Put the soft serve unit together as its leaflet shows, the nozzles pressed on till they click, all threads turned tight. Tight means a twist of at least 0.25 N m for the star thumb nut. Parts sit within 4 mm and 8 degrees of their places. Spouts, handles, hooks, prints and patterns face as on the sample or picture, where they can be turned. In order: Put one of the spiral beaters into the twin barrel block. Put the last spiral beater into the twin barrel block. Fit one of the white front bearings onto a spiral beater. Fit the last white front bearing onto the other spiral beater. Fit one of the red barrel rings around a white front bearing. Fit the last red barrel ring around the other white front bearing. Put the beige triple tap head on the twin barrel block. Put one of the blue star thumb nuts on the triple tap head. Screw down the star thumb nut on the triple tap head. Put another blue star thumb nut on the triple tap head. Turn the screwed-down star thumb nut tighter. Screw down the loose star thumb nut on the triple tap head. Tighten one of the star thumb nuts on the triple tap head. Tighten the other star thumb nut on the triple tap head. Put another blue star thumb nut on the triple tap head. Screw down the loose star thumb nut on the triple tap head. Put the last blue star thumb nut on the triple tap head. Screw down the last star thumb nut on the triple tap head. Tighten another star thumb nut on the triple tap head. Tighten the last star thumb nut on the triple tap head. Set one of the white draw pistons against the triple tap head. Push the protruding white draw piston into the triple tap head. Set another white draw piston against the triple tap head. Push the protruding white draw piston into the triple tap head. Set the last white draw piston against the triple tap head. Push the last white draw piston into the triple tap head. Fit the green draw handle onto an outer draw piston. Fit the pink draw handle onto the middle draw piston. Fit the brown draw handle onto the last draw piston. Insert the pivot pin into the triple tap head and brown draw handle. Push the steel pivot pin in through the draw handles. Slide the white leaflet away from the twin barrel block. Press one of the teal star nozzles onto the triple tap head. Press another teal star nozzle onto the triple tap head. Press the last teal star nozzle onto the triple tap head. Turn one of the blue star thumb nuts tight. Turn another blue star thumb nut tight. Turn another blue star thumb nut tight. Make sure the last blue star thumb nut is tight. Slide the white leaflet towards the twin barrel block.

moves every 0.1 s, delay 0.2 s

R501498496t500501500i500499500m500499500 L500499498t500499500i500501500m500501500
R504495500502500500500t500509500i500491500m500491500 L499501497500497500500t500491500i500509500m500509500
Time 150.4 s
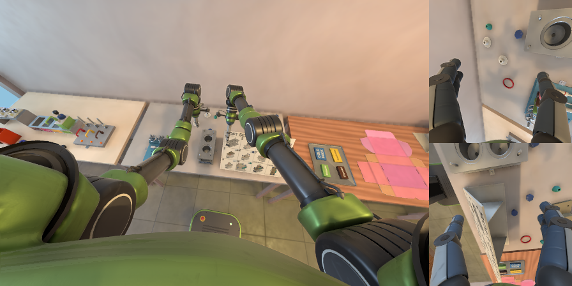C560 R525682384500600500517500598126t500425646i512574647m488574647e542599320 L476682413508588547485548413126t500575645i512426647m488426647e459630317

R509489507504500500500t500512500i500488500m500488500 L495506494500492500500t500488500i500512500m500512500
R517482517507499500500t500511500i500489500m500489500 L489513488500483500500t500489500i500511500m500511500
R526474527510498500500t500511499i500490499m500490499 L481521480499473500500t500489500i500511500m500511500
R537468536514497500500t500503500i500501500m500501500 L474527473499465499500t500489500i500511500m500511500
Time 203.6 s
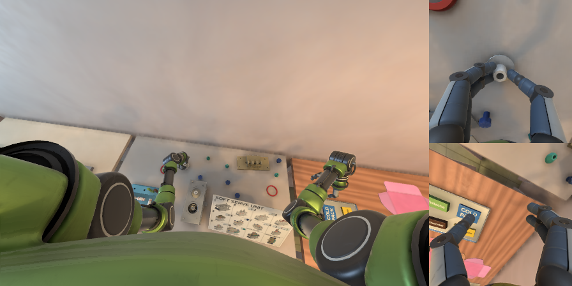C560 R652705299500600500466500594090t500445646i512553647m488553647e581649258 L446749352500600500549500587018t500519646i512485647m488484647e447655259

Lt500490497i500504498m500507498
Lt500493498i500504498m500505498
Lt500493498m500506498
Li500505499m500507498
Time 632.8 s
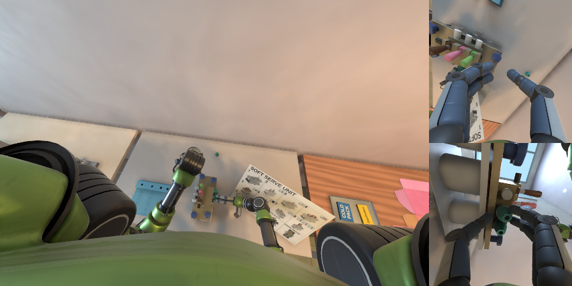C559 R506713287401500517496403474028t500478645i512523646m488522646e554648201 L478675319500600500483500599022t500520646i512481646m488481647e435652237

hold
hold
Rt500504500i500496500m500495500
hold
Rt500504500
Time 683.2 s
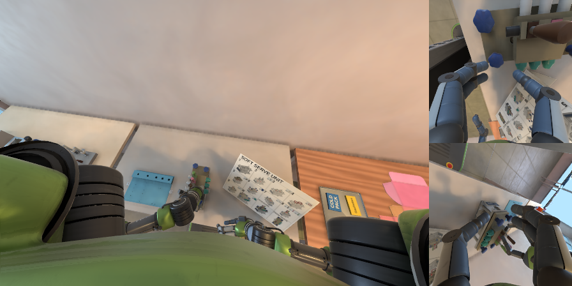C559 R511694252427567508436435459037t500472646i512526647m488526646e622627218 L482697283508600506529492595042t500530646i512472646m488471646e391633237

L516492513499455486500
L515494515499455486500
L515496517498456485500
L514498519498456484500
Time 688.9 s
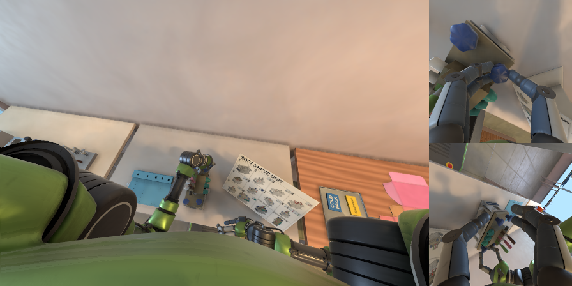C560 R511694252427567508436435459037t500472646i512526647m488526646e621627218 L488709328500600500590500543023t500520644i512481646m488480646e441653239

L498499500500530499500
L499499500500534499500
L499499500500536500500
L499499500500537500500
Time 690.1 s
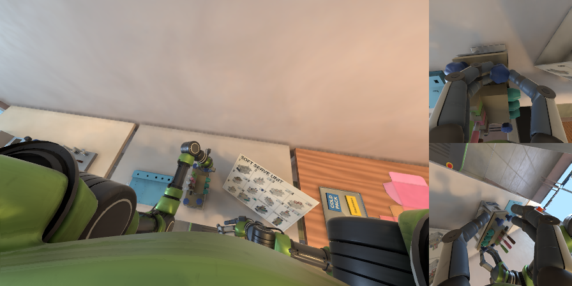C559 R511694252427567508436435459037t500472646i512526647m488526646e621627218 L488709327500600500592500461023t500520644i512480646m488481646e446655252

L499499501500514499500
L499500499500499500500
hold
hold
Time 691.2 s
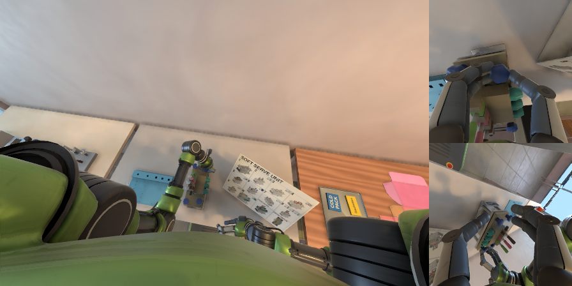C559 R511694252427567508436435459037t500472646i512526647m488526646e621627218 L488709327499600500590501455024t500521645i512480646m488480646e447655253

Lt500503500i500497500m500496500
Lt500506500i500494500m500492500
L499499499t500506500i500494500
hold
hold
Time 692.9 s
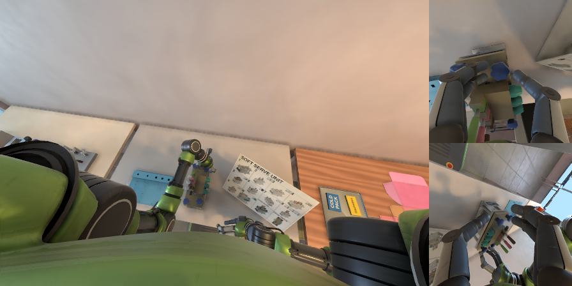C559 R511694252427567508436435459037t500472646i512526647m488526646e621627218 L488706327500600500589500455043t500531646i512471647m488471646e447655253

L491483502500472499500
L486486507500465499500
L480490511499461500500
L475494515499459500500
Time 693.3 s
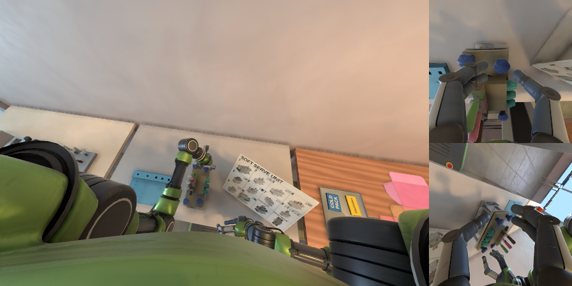C559 R511694252427567508436435459037t500472646i512526647m488526646e621627218 L487700328500600500597500475043t500531646i512471647m488471646e446655251

L472496517500458500500
L471500515500458500500
L472503512501458500500
L476508505501459501500
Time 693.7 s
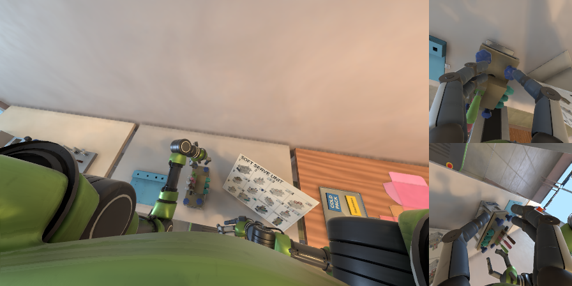C559 R511694252427567508436435459037t500472646i512526647m488526646e621627218 L479698333500600498598500520043t500531646i512471647m488471646e446655247

L482513499501462501500
L489517496501469501500
L494519496501477500500
L497521497501486500500
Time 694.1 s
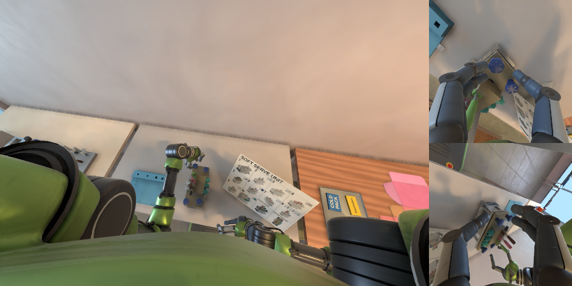C559 R511694252427567508436435459037t500472646i512526647m488526646e621627218 L472701335500600499580501560043t500531646i512471647m488471646e446654241

L499520498
L499515499
hold
hold
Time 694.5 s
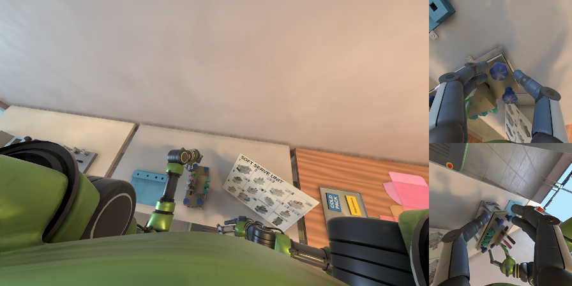C559 R511694252427567508436435459037t500472646i512526647m488526646e621627218 L471708334500600499569500572043t500531646i512471647m488470646e445653237

hold
hold
Lt500495500i500505500m500503501
Lt500487500i500513500m500511501
hold
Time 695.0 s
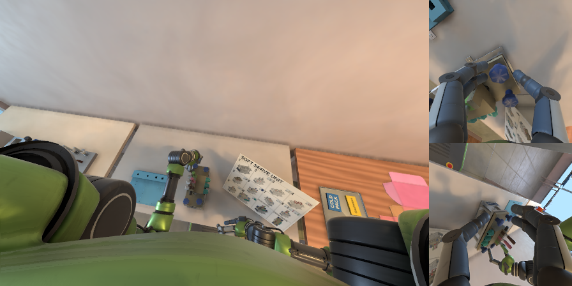C559 R511694252427567508436435459037t500472646i512526647m488526646e621627218 L471709334500600500569500573043t500531646i512471647m488471646e444653236

Lt500494500i500506500m500512500
Lt500498499i500503499m500502499
Lt500485494i500512495m500511496
Lt500473487i500521491m500520491
Lt500465481i500528487m500527488
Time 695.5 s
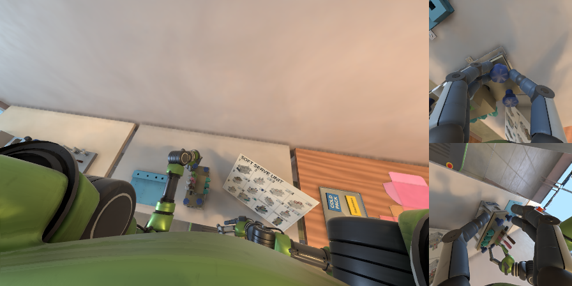C559 R511694252427567508436435459037t500472646i512526647m488526646e621627218 L471709334500600500569500573027t500522646i512479648m488478648e445653236

L500499500501502500500
L500498500501511500500t500467482
L500498500501521500500
L500499500500529500500
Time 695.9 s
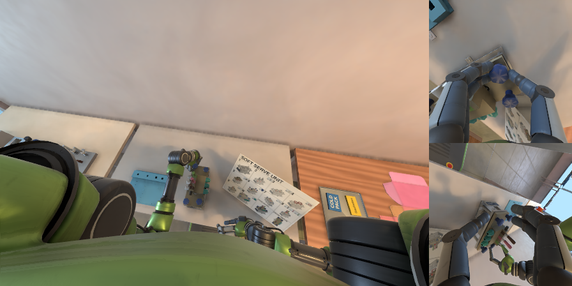C559 R511694252427567508436435459037t500472646i512526647m488526646e621627218 L471709334500600500569500572023t500520645i512480647m488479647e444653236

L500499500500532500500
L500498499500528500500
L500498499501522499500
L499498499501517499500
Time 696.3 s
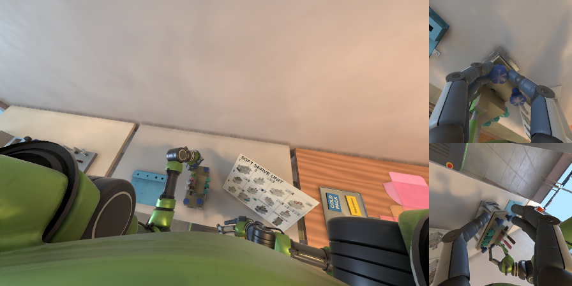C559 R511694252427567508436435459037t500472646i512526647m488526646e621627218 L471709334500600500587500550023t500520645i512481646m488479647e446654239

L499498499501515499500
L499500499500497500500
hold
hold
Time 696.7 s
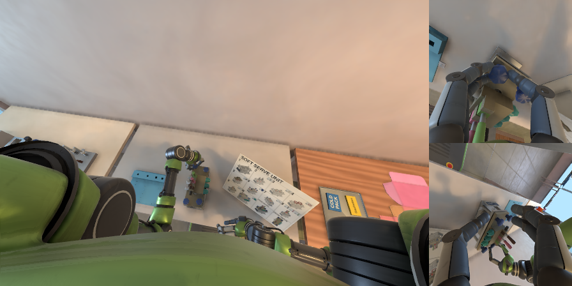C559 R511694252427567508436435459037t500472646i512526647m488526646e621627218 L471709334500600500594500535023t500520645i512481646m488479647e446654242

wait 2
Lt500478490i500517493m500519493
L500499499t500495498i500504499m500505499
L500498499t500501500i500499500m500499500
Lt500502500i500498500m500498500
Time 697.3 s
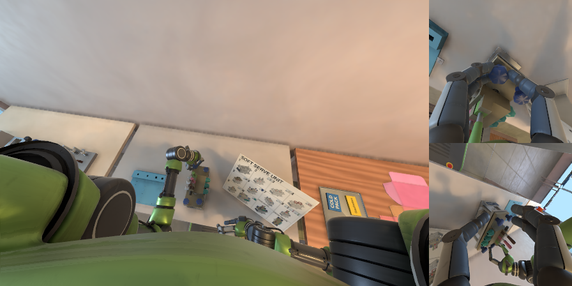C559 R511694252427567508436435459037t500472646i512526647m488526646e621627218 L471709334500600500591500542025t500521645i512480646m488478647e446654241

Lt500503500i500497500m500497500
L500499499500501500500t500505500i500494500m500495500
Lt500508500i500491500m500493500
Lm500496500
L499500499i500496500
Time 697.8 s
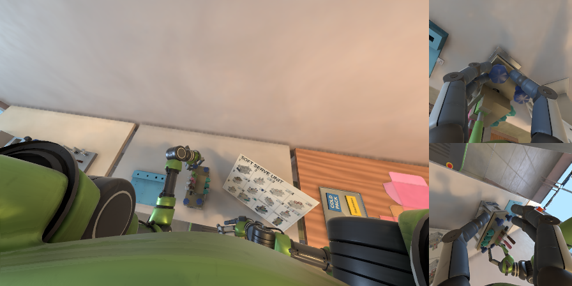C559 R511694252427567508436435459037t500472646i512526647m488526646e621627218 L472709334500600500591500541033t500525645i512476647m488474647e446654241

hold
hold
L499499499
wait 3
L499491500
L500483500500502500500t500497501i500504500m500505500
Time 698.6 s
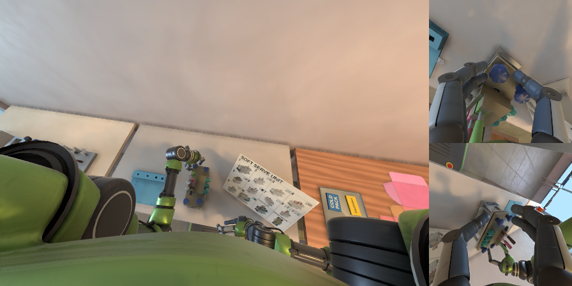C559 R511694252427567508436435459037t500472646i512526647m488526646e621627218 L471709334500600500591500541043t500531645i512470647m488470647e446654241

L501476501500509500500t500496501i500505500m500506500
L502476501501519500500i500505500
L506478503502530501500t500499500i500501500m500501500
L510483506503539502500t500491497i500506498m500507498
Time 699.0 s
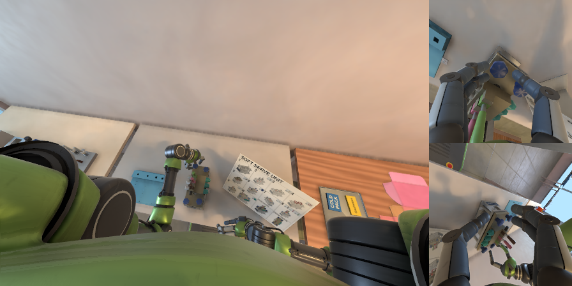C559 R511694252427567508436435459037t500472646i512526647m488526646e621627218 L472704334500600500593500536037t500528646i512474647m488474647e446654242

L516489509505544503500t500497500i500502500m500501500
L520495511507545504500t500492498i500505499m500506498
L523501512509545505500t500502501i500498501m500499500
L526505512510545506500i500499501
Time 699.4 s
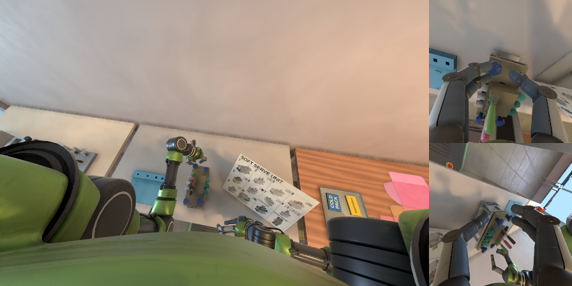C559 R511694252427567508436435459037t500472646i512526647m488526646e621627218 L475699336498600505600502495028t500523645i512478646m488478646e447655249

L527509512511545507500t500503501m500497501
L528511511512544509500
L528511511513543510500
L528510510514543511500
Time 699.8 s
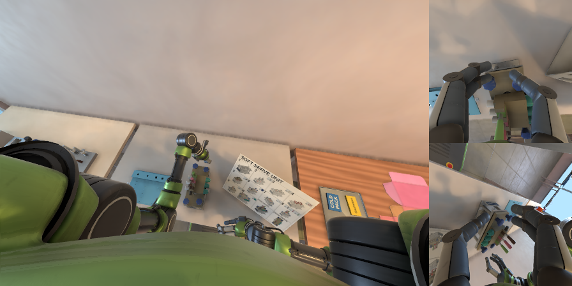C559 R511694252427567508436435459037t500472646i512526647m488526646e621627218 L483701341497598517585512449030t500524645i512477647m488478646e448655256

L526509508515543513500
L525508506515542514500
L523505505515542515500
L521503504515541515500
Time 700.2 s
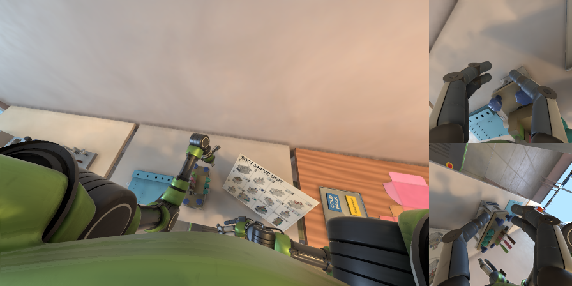C559 R511694252427567508436435459037t500472646i512526647m488526646e621627218 L492704344496594535550532419030t500524645i512477647m488477647e450655261

L520499502515541516500
L518496500514541517500
L517492498514542517500
L515489497513542517500
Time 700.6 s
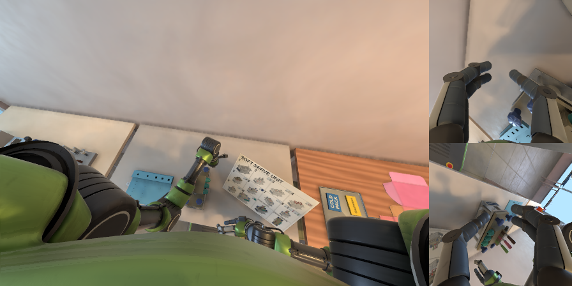C559 R511694252427567508436435459037t500472646i512526647m488526646e621627218 L499705346501586551503551414030t500524645i512477647m488477647e451655261

L514486496513542517500
L513483495512542516500
L513480494511542516500
L512478494510543515500
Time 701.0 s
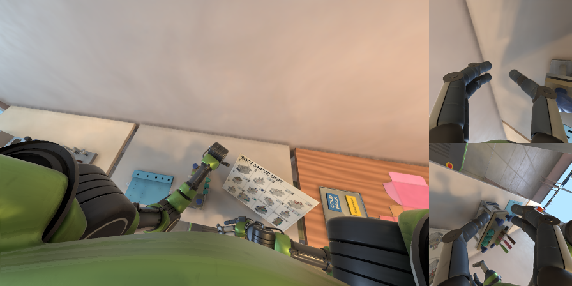C559 R511694252427567508436435459037t500472646i512526647m488526646e621627218 L505701346511579560456558432030t500524645i512477647m488477647e451655259

L512475494509543515500
L512473494508544514500
L513472493507545513500
L513471494507545511500
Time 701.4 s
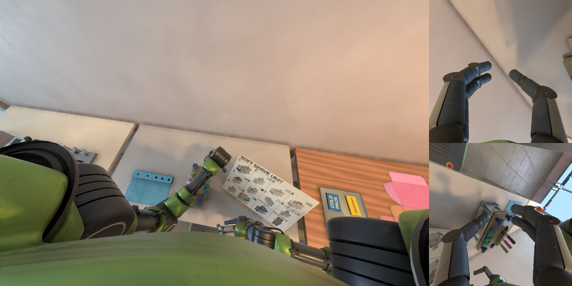C559 R511694252427567508436435459037t500472646i512526647m488526646e621627218 L509694345528575560422554468030t500524645i512477647m488477647e448655256

L514471495506545510500
L515471495505546509500
L517471496503546508500
L519471497502547507500
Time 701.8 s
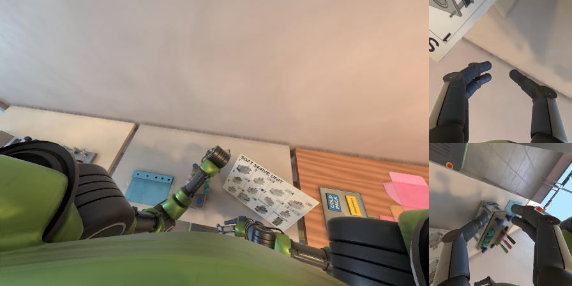C559 R511694252427567508436435459037t500472646i512526647m488526646e621627218 L515685343546576546411544514030t500524645i512477647m488477647e446655254

L520473499501547506500
L522475500501547505500
L523478501500547503500
L524480502499547502500
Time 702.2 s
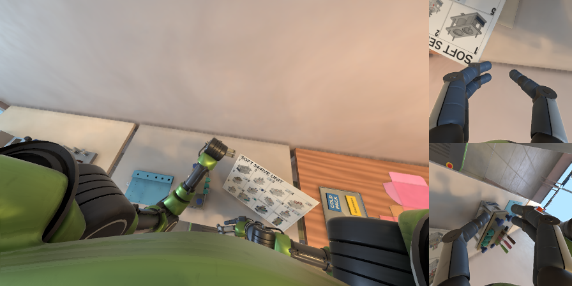C559 R511694252427567508436435459037t500472646i512526647m488526646e621627218 L522676341557580520428537558030t500524645i512477647m488477647e449655257

L525483503497547502500
L525486503497547501500
L526489504496547501500
L525493504495546500500
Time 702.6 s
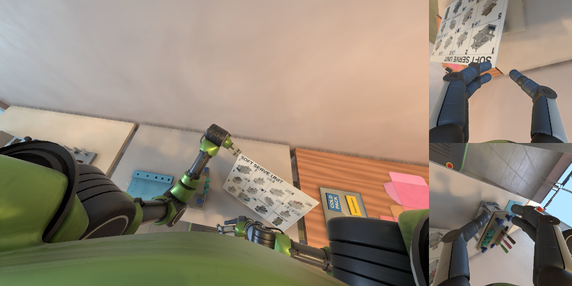C559 R511694252427567508436435459037t500472646i512526647m488526646e621627218 L530670341557581488465538586030t500524645i512477647m488477647e456654267

L523496503494546500500
L521499502494546500500
L517501500494544500500
L513503499494541500500
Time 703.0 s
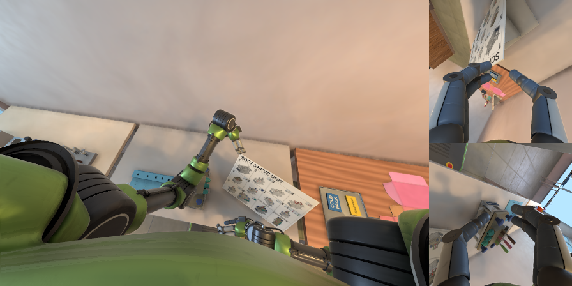C560 R511694252427567508436435459037t500472646i512526647m488526646e621627218 L538668341542580457511543590030t500524645i512477647m488477647e466649282

L509503498495532500500
L505503496496522500500
L502503496498512500500
L499502497499506500500
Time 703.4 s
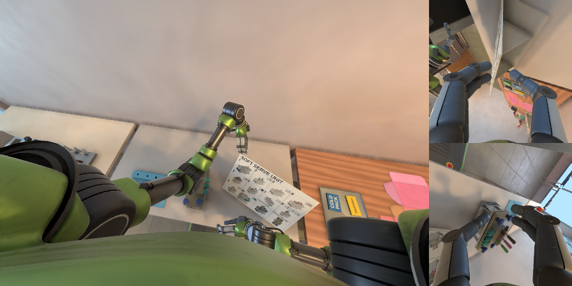C560 R511694252427567508436435459037t500472646i512526647m488526646e621627218 L542669340519576438547549574030t500524645i512477647m488477647e474642293

hold
hold
hold
hold
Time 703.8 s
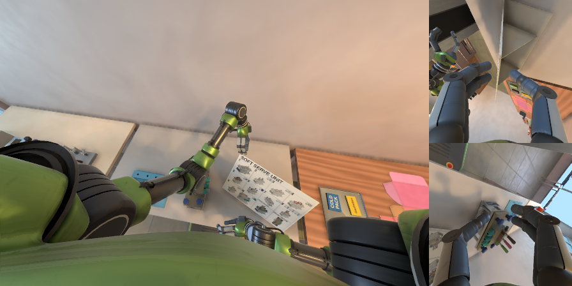C560 R511694252427567508436435459037t500472646i512526647m488526646e621627218 L542670340513575435552550569030t500524645i512477647m488477647e476641296

hold
L499499499
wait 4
L498499499
hold
hold
hold
L499505494t500496500i500505500m500504500
L500511488t500495500i500506500m500505500
L502517482m500505500
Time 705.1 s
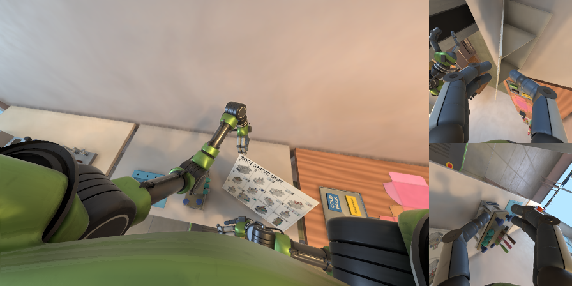C560 R511694252427567508436435459037t500472646i512526647m488526646e621627218 L542670340514575436552550569030t500524645i512477647m488477647e476641296

L502520480i500502499m500502499
L503520481500501499500t500494498i500505498m500505499
L502518483t500498499i500503499m500502499
L501512489t500494498i500506499m500505499
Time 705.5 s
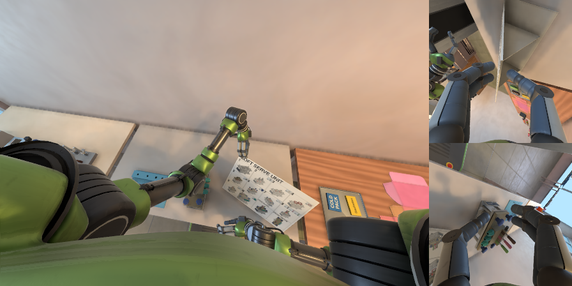C560 R511694252427567508436435459037t500472646i512526647m488526646e621627218 L543675335514575436552550569020t500519645i512482647m488482646e475643292

Lt500491497i500508498m500507498
L499502497t500502501i500498501m500499501
Lt500501502i500501501m500500501
Lt500501503i500501502m500501502
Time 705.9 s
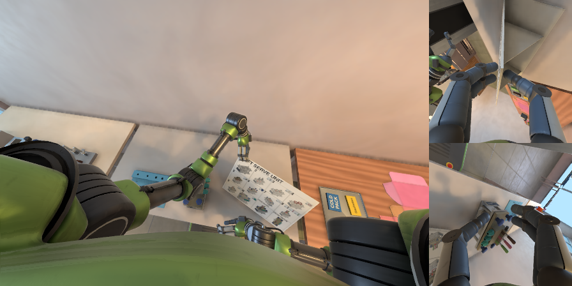C560 R511694252427567508436435459037t500472646i512526647m488526646e621627218 L544679332513575435553550569006t500512643i512489645m488487645e474645289

hold
Lt500496500i500504500m500504500
Lt500495500i500505500m500505500
Lt500495500i500505500m500505500
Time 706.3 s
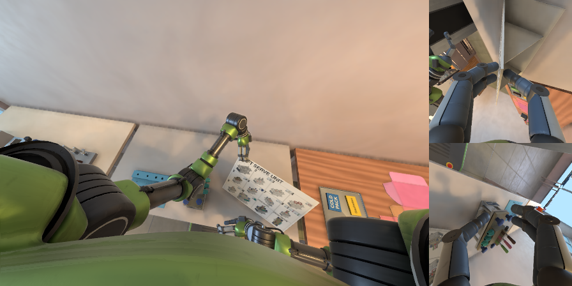C560 R511694252427567508436435459037t500472646i512526647m488526646e621627218 L544679332513575435553550569007t500513646i512489647m488488647e474645289

Lt500495500i500505500m500505500
Lt500499500i500501500m500503500
Lt500495497i500505497m500503498
Lt500490495i500509496m500507497
Lt500487493i500511494m500509495
Li500510495
Li500511495m500509496
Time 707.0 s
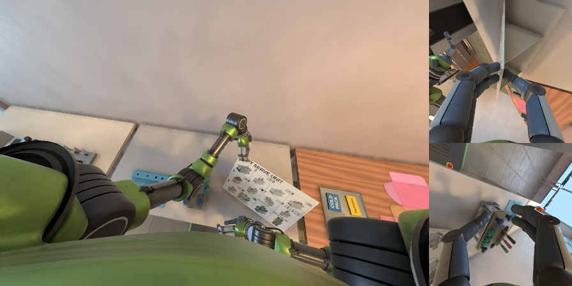C560 R511694252426567508436435459037t500472646i512526647m488526646e621627218 L544679332513575435553550569000t500508645i512493646m488493646e474645289

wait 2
L496497497500498500500
L491495494500497500500
L483495488500495500500
L475496482500492500500
L469498477500490500500
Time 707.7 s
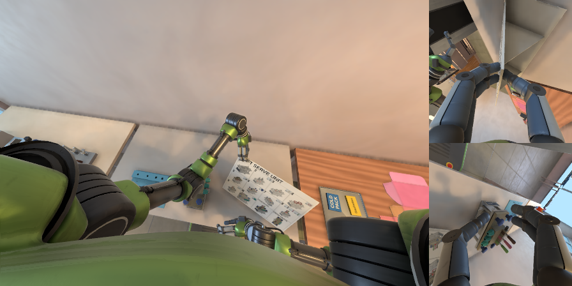C560 R511694252426567508436435459037t500472646i512526647m488526646e621627218 L543679331514575435552550569000t500508645i512493646m488493646e473645288

L466499474500489500500
L465499471500489500500
L466499470500489500500
L466499469499488500500
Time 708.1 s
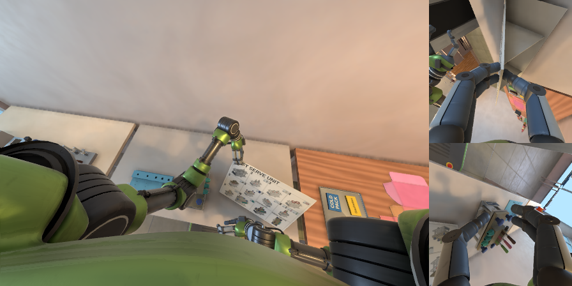C560 R511694252426567508436435459037t500472646i512526647m488526646e621627218 L535678325521575437545550574000t500508645i512493646m488493646e465650280

L468499468499488500500
L470499468499489500500
L472499469500490500500
L473499470500490500500
